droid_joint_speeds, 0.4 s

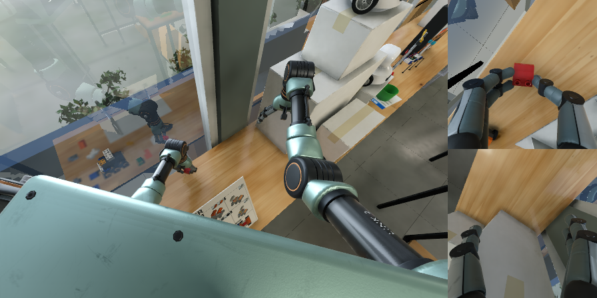R joints 43 -17 58 -12 -103 -81, 615 -91 334, 0 0 -100, 0 100 0, 126, tips 0 -75 146, 12 74 147, -12 74 147. L joints 4 6 70 6 -74 87, 418 285 65, 0 0 -100, -1 -100 0, 26, tips 0 23 145, 12 -20 146, -12 -20 146. Torso joints 924. Base. Camera 120 16 928, 47 12 -87, 24 -97 0

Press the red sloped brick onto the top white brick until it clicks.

[0.01, 0.01, -0.03, 0.01, 0.01, 0.00, 0.00, 0.000, 0.000, 0.000, 0.000, 0.000, 0.000, 0.000, 0.000, 0.000, -0.78, 0.49, 0.97, 0.44, -0.17, -0.43, 0.92, 0.000, -0.014, -0.007, 0.000, 0.010, -0.005, 0.000, 0.010, -0.003, 0.000, 0.000, 0.000, 0.000]
